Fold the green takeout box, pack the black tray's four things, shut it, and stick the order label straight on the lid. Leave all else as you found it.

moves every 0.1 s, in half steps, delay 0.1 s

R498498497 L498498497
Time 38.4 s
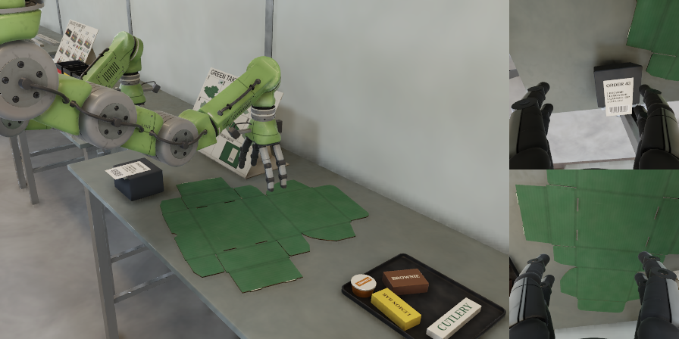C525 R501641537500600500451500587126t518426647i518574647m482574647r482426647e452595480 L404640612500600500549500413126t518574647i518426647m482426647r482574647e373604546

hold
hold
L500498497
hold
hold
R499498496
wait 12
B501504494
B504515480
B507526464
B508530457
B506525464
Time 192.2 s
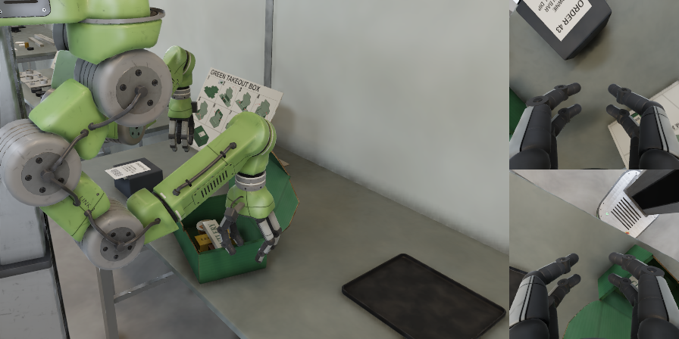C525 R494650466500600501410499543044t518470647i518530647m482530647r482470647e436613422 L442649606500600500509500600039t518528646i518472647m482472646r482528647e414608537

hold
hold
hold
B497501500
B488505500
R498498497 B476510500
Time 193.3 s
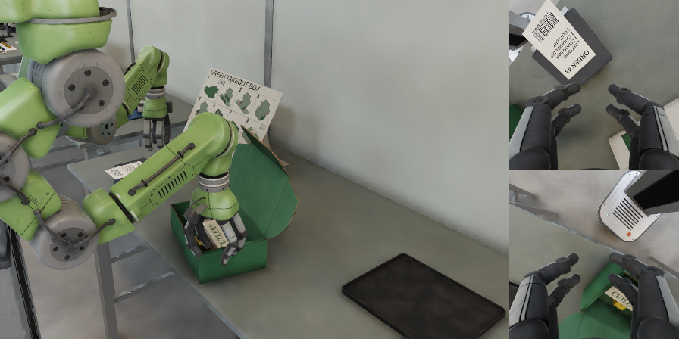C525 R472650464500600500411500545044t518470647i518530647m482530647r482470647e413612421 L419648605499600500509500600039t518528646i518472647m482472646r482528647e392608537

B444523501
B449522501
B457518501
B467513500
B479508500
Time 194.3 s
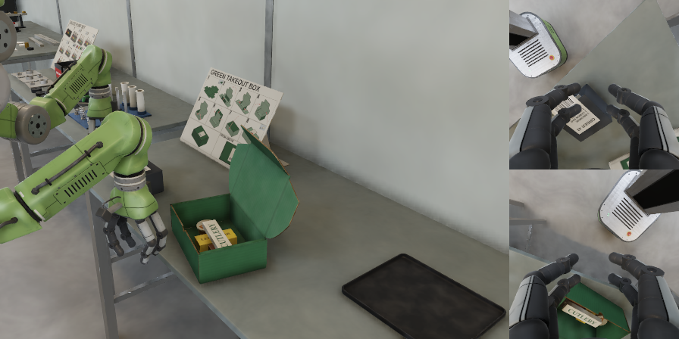C525 R437650464500600500411500545044t518470647i518530647m482530647r482470647e378612422 L383649605499600500509500600039t518528646i518472647m482472646r482528647e356608537

hold
hold
hold
hold
R513500498501498502500t500501500i500499500m500499500r500501500 L510498497500502500500
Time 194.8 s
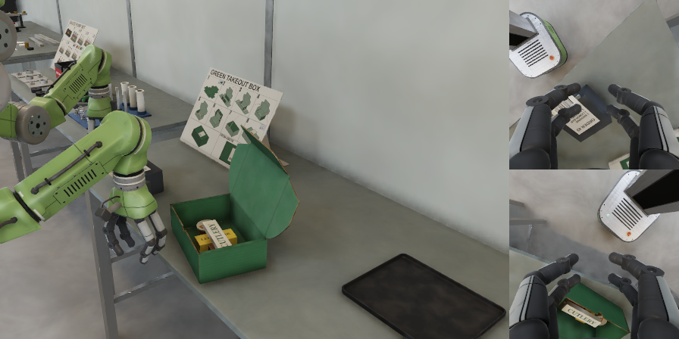C525 R436650464500600500411500545044t518470647i518530647m482530647r482470647e378612422 L382649605500600500509500600039t518528646i518472647m482472646r482528647e356608537

R563494499507492503500t500502499i500497499m500497499r500504499 L548490485493510497500
R616488498515484504500t500506499i500491498m500491498r500510498e576484556 L589482474488520494500e513490511
R639486492518478504500t500501500i500498500m500498500r500502500 L613478469486526490500
R639486485520478503500t500505499i500493499m500493499r500506499 L620478469484528492500
R631486481520478503500t500498501i500504501m500504501r500496501 L621478466483528490500
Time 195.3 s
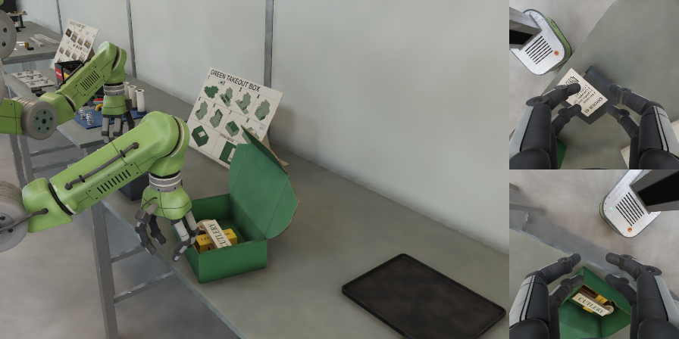C525 R456648465496600508407493535034t518474646i518524645m482524645r482476646e391609431 L398646601503600493521506598039t518528646i518472647m482472646r482528647e361605541

R625484480520478501500 L618476466485526489500
R620482486522478499500 L615476465486526488500
R618478497522478499500 L613476466487526485500
R614470512522478499500 L613476466487526485500
R611464529520480498500 L616476467487524485500
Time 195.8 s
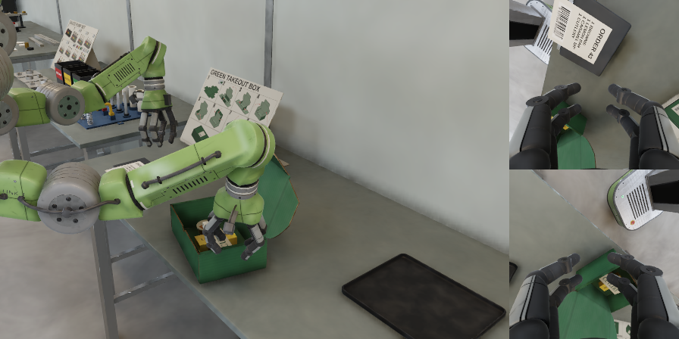C525 R489644462489596525402485514039t518472647i518528646m482528646r482473646e422603435 L430640592508597478545516588039t518528646i518472647m482472646r482528647e376599550

R606460545522480497500 L617476468487524482500
R601458553522480497500 L615478468487524482500
R594458553521482495500 L608478470489524481500
R590460551521484495500e553470509 L602478472490522483500e562442518
R563470537515488497500e570450512 L598478472490520483500e560440516
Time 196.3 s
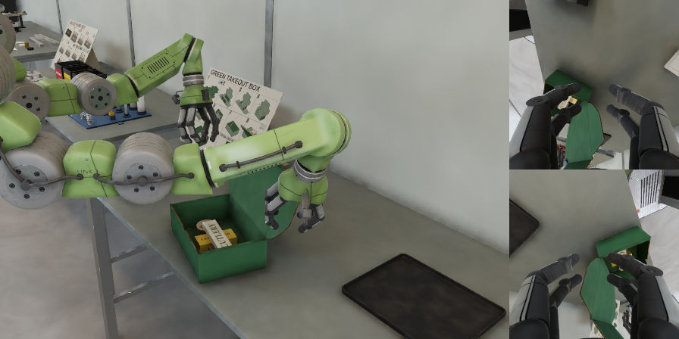C525 R516635474482590540402484493040t518472647i518528646m482528646r482473646e451589438 L461635584514593465566518573039t518528646i518472647m482472646r482528647e394595557

R526484516e535460507 L595478472492518481500e562454518
Re507484503 L571484479494514485500
L540488487496506491500
L514494495498502494500
L502496499
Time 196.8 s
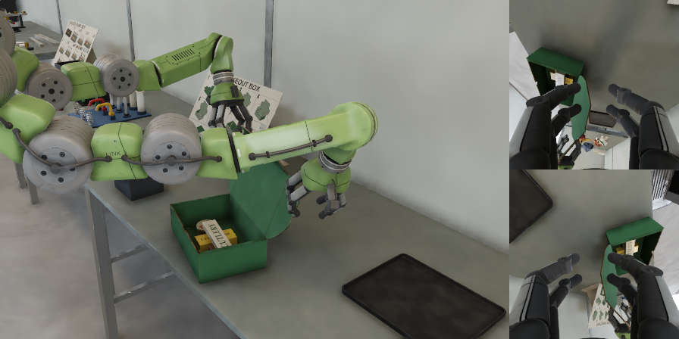C525 R525631479481588544402485486040t518472647i518528646m482528646r482473646e460583440 L482631578518588456578515561039t518528646i518472647m482472646r482528647e407584561

hold
hold
hold
hold
hold
R494496502 L494498499
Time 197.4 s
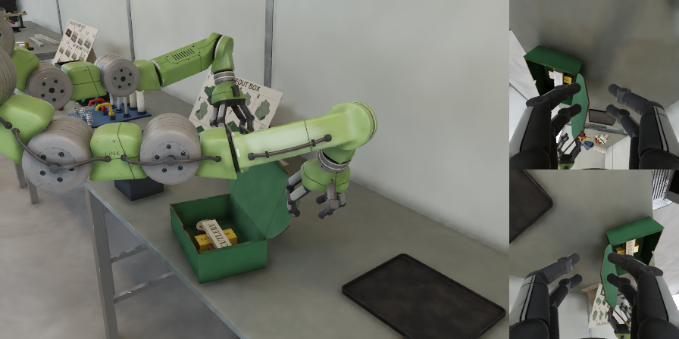C525 R525631479481588544402486486040t518472647i518528646m482528646r482473646e460583440 L483631578519588456578514561039t518528646i518472647m482472646r482528647e407584561

hold
hold
R496500498502500499500
hold
R492502503t500504500i500497500m500496500r500504500 L497502492t500497500i500504500m500504500r500496500
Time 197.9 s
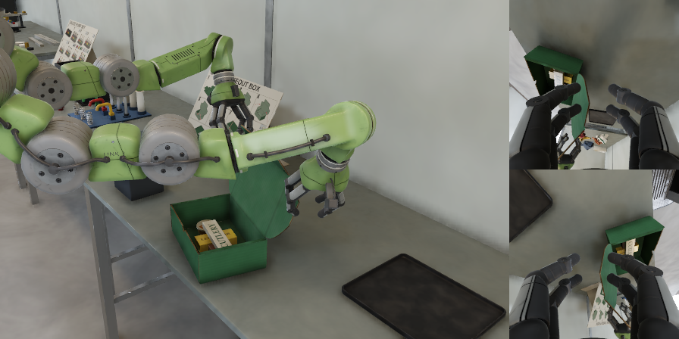C525 R524631479482587545402486486040t518472647i518528646m482528646r482473646e459583440 L483631578519588456578514561039t518528646i518472647m482472646r482528647e407584561

R482510520t500505500i500495500m500495500 L502510474t500496500i500505500m500505500r500495500
R472520537r500504500 L506520457t500496500m500504500
R467524543t500504499i500495499m500495499r500506499 L509524450t500496499i500507498m500506498r500494498
R468524542t500501500i500499500m500499500r500501500 L508524453t500500501i500501500m500501500r500499500
R471522538 L506520457t500500501i500499500m500499500r500501500
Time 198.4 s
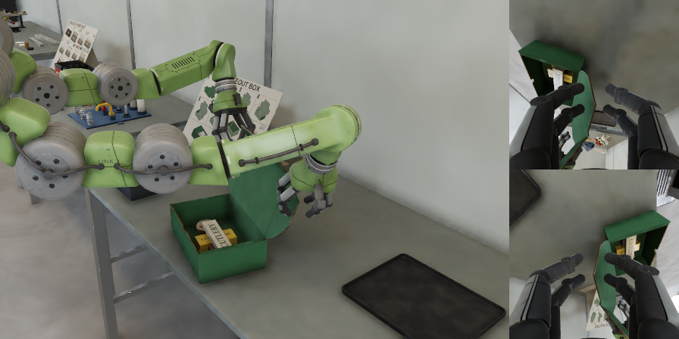C525 R519635487482587545402487486028t518478646i518523646m482522646r482478646e456588442 L485635569519588456578514561028t518523646i518479646m482478646r482522646e407588557

R476518532 L503518463m500498501r500502501
R482512520t500499500 L503512473
R488506511 L501506484
hold
hold
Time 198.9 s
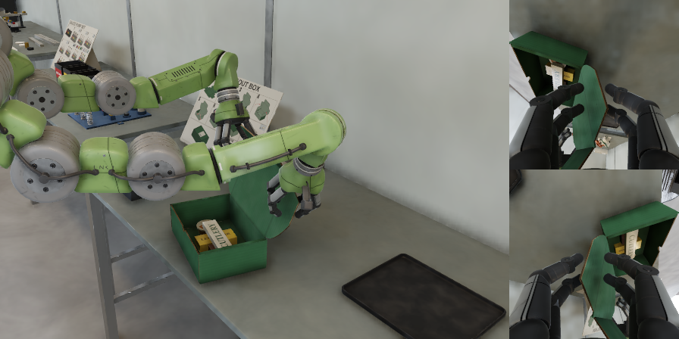C525 R515639493482587545402486486030t518477647i518523646m482523646r482477646e452593445 L486639562519588456578514561030t518523647i518477646m482477646r482523647e406593552

R497498500
hold
Rt500504500i500497500m500497500r500503500 Lt500495499i500504500m500504500r500496500
Rt500505500i500496500m500496500r500504500 Lt500494499i500505500m500505500r500495500
Rt500505500i500496500m500496500r500505500 Lt500494500r500495500
Rt500505500i500496500m500496500r500505500 Lt500496500i500505500m500505500r500495500
Rt500505500i500496500m500496500r500504500 Lt500496500i500505500m500505500r500495500
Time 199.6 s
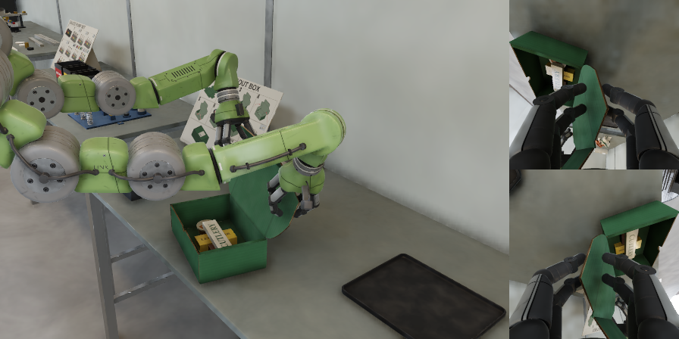C525 R515639493482587545402486486021t518482647i518519646m482519646r482481646e452593446 L486639562519588456578514561020t518517647i518481646m482481646r482519647e406593552

Rt500505500i500496500m500496500r500505500 Lt500495500i500505500m500505500r500495500
Rt500505500i500496500m500496500r500505500 Lt500495500i500505500m500505500r500495500
Rt500505500i500496500m500496500r500505500 Lt500495500i500505500m500505500r500495500
Rt500505500i500496500m500496500r500505500 Lt500495500i500505500m500505500r500495500
Rt500505500i500496500m500496500r500505500 Lt500495500i500505500m500505500r500495500
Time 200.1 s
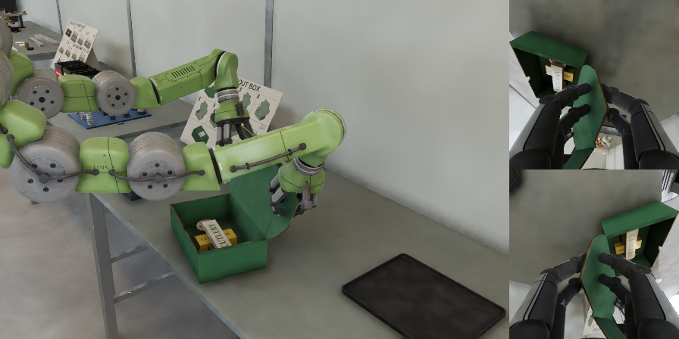C525 R515639493482587545402486486008t518490647i518514646m482513646r482488646e452593446 L486639562519588456578514561006t518510647i518488647m482488647r482512647e406593552

Rt500501500i500496500m500496500r500505500 Lt500501500i500505500m500500499r500495500
Ri500496500m500495500r500505500 Lt500501500i500505500r500495500
Ri500496500m500501500r500504500 Lt500494497i500506497m500508497r500494497
Ri500495500m500501500r500501500 Lt500486494i500513493m500517493r500486492
Ri500498500 Lt500481491i500521488m500525488r500479487
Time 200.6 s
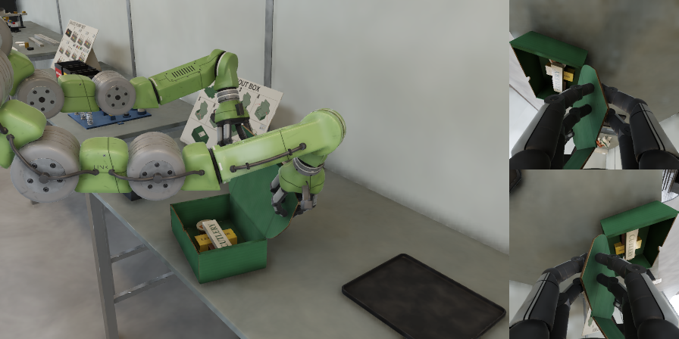C525 R515639493482587545402486486002t518491647i518509647m482511647r482493647e452593446 L486639562519588456578514561000t518509647i518493647m482490646r482506646e406593552

Rt500507497i500493497m500490496r500509496 Lt500482491i500522487r500479487
Rt500513494i500485492m500481492r500518491 L497498500r500479488
Rt500518490i500477486m500474486r500526485 Lm500523488
Rt500517491m500476487
Ri500478488m500477488r500524486
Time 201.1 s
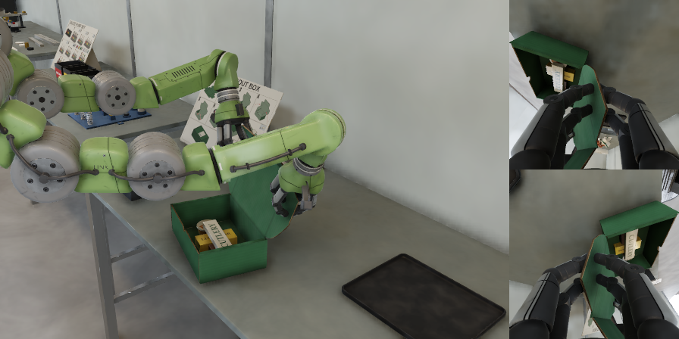C525 R515639493481587545402486486000t518493646i518506646m482508646r482495646e452593446 L486639562519588456578514561000t518507646i518493646m482492646r482505646e407593552

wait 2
R482492496496516498500 L483494490503484500500
R467488491495532496500 L470488482506470501500
R460488492494540499500 L465488475505462504500
R465490495494540499500 L471490476505462504500
R472492502494538499500 L481494479505460504500
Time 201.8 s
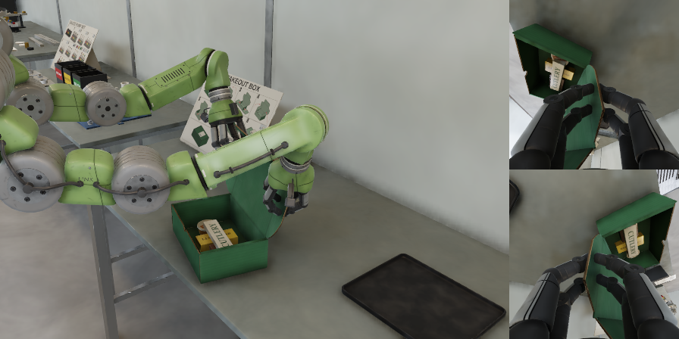C525 R511638492491589545401488505000t518493646i518506646m482509646r482495646e443600444 L482638560525589463566512574000t518507646i518494645m482492646r482505645e399600547

R477496506494538499500 L489496481504460502500
R480496507496538498500 L491498480504462502500
R477496506497538500500 L488496479503462500500
R476496507497538500500 L487496478503462500500
R475496510497538500500 L488496476502462503500
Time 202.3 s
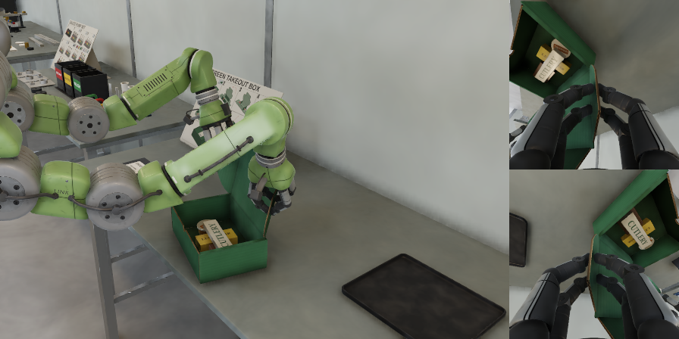C525 R506637492508591540409491539000t518493646i518506646m482509646r482495646e432608444 L479637557534591478536509593000t518507646i518494645m482492646r482505645e391607540

R478496511496538498500 L491498477502462503500
R478498511496538498500 L491498477504462502500
R478498511496538498500 L491500477504462502500
R478498511496538498500 L491500477504462499500
R478498511498538494500 L490500475505462497500
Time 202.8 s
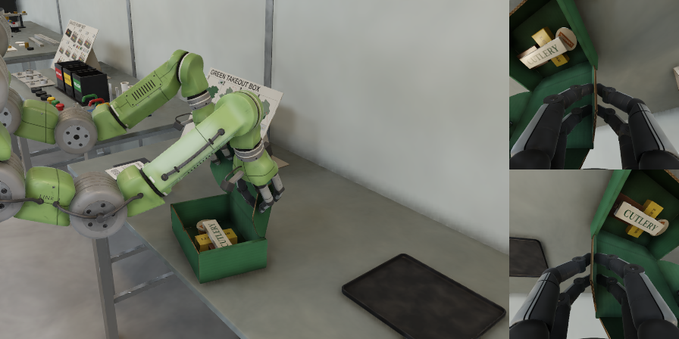C525 R501637493523592531428495569000t518493646i518506646m482508646r482495646e424613445 L476636552537593495502505600000t518506646i518493646m482493645r482506646e387612533

R475500510501536492500 L487502475505462494500
R474502508502536489500 L487504475506464491500
R474504508502536486500 L487506475506464488500
R474506508504534485500 L485506476507464485500
R473506507507532483500 L485508476508466484500
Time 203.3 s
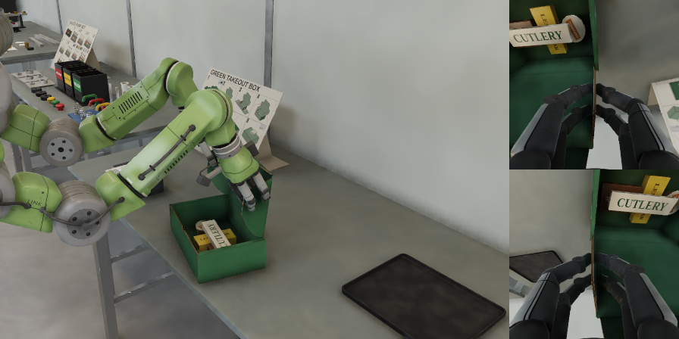C525 R496637494539590520455500589000t518493646i518507646m482508646r482495646e414618446 L474637548542590513468501595000t518506646i518493646m482493646r482506646e381617526

R471512504509524479500 L481512477509476479500
R467516499513516474500 L475518479510484473500
R465520493514508468500 L469522480511492468500
R467524491515502465500t500514493i500478487 L468526483513498466500
R467528491515498465500 L470530485515502465500
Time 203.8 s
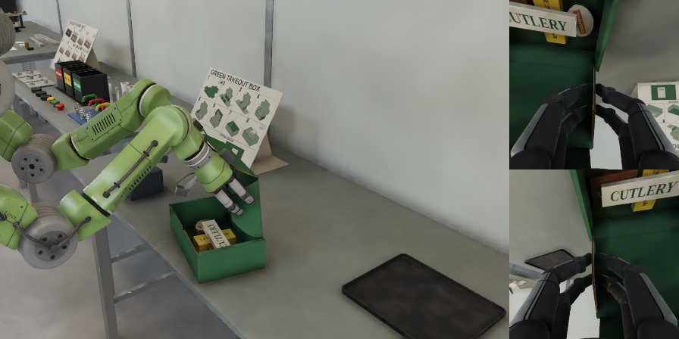C525 R490639493561577518473498596000t518493646i518507646m482508646r482495646e399627438 L469639544556577531450501587000t518506646i518493646m482493646r482506645e365626521

R469530490515496465500 L470532485515502465500t500485493m500523487r500480489
R471534491513496464500 L471534486513504464500
R473534492515498462500 L475536488515504462500
R475538493515498462500 L476538490516502464500
R478538493513498464500 L479540491515502465500
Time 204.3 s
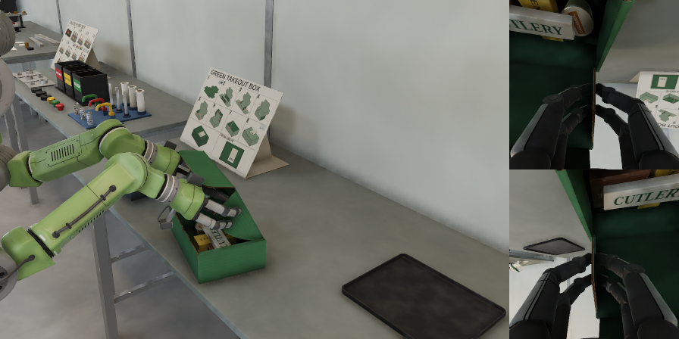C525 R483645490582550527471495596000t518493646i518507646m482508646r482495646e379632420 L462645541577550539452505588000t518506646i518493646m482493646r482506645e339632521

R482536496513498466500 L481538491514502468500
R483534497512498472500 L487534492512502472500
R488526501508498480500 L491528494508502480500
R492518503504498488500 L494518495504502488500
L498510497501500494500
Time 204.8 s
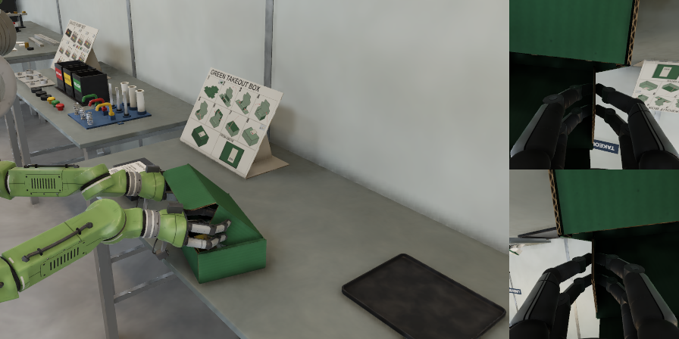C525 R479652489592523532469492595000t518493646i518507646m482508646r482495646e372632410 L457652539587524543455507589000t518506646i518493646m482493645r482506645e327632523

hold
R500504503500498500500
hold
hold
Rt500511495i500482490m500483491r500518490
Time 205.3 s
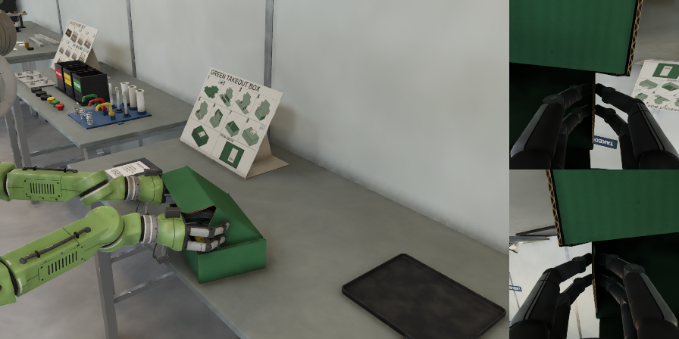C525 R478653489592520533468491594000t518493646i518507646m482508646r482495646e372632409 L457652539588521543455508589000t518506646i518493646m482493645r482506645e326633524

Rt500504498i500494497m500494497r500507497
Rt500499500i500501500m500501500r500499500
Rt500499500i500501500m500501500
Rt500498500i500502500m500502500r500499500
Rt500498500i500502500m500502500r500499500
Rt500495500i500506500m500506500r500494500
Rt500488500i500511500m500511500r500486499
